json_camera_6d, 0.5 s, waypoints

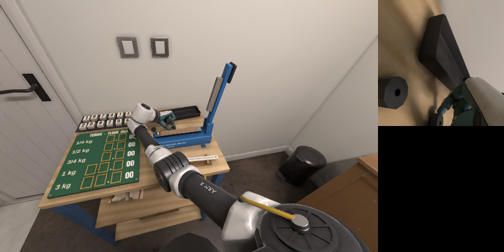R -93 8 791, 57 66 49, 12 -66 74, 15, tips 14 26 124, 15 68 125, 7 45 63, -10 43 56, -22 41 51. Base. Head -35 37. Camera 555, 6 -74 -67
{"arm": {"position": [-0.093, 0.008, 0.791], "rotation": [-0.810, 0.365, 0.458, 0.124, -0.657, 0.744], "gripper": 0.015, "thumb": [0.014, 0.026, 0.124], "index": [0.015, 0.068, 0.125], "middle": [0.007, 0.045, 0.063], "ring": [-0.010, 0.043, 0.056], "little": [-0.022, 0.041, 0.051]}, "base": [0.000, 0.000, 0.000], "head": [-0.603, 0.646]}

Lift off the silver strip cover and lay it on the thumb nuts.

{"arm": {"position": [-0.090, -0.047, 0.759], "rotation": [-0.887, 0.313, 0.340, 0.060, -0.651, 0.757], "gripper": 0.039, "thumb": [0.014, 0.009, 0.124], "index": [0.015, 0.085, 0.125], "middle": [0.006, 0.043, 0.073], "ring": [-0.010, 0.041, 0.064], "little": [-0.021, 0.039, 0.057]}, "base": [0.000, 0.000, 0.000], "head": [-0.603, 0.646]}
